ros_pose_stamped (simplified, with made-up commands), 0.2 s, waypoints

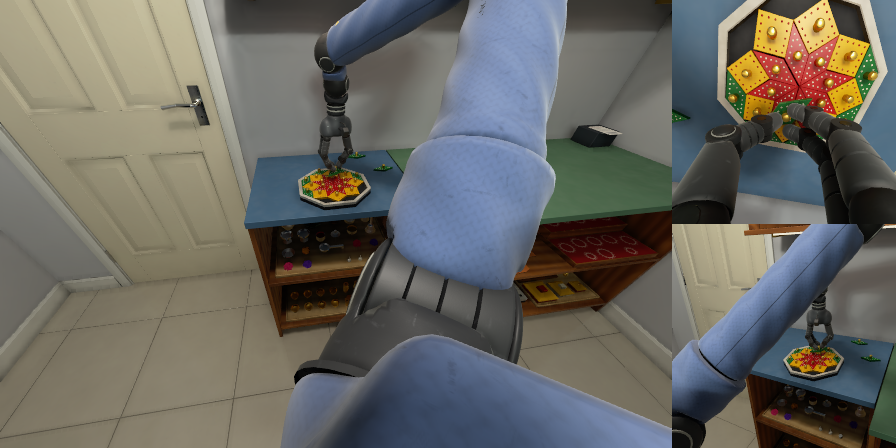R 469 -847 860, 1 -1 -100, 69 72 1, 2, tips 0 -13 177, 15 13 179, -15 9 177. Base. Head -64 39. Camera 91 -85 1271, 34 -69 -63, -90 -44 0
pose: {position: {x: 0.4694, y: -0.8470, z: 0.8605}, orientation: {x: 0.372, y: 0.928, z: 0.000, w: 0.008}}
gripper: {position: 0.0019}
thumb: {thumb_x: 0.0000, thumb_y: -0.0132, thumb_z: 0.1768}
index: {index_x: 0.0152, index_y: 0.0134, index_z: 0.1790}
middle: {middle_x: -0.0152, middle_y: 0.0091, middle_z: 0.1773}
base: {forward: 0.0000, left: 0.0000, turn_left: 0.000}
head: {pan: -1.112, tilt: 0.680}

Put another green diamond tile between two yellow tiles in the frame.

pose: {position: {x: 0.4143, y: -0.8395, z: 0.8610}, orientation: {x: 0.303, y: 0.953, z: 0.000, w: 0.001}}
gripper: {position: 0.0000}
thumb: {thumb_x: 0.0000, thumb_y: -0.0098, thumb_z: 0.1756}
index: {index_x: 0.0152, index_y: 0.0086, index_z: 0.1774}
middle: {middle_x: -0.0152, middle_y: 0.0092, middle_z: 0.1772}
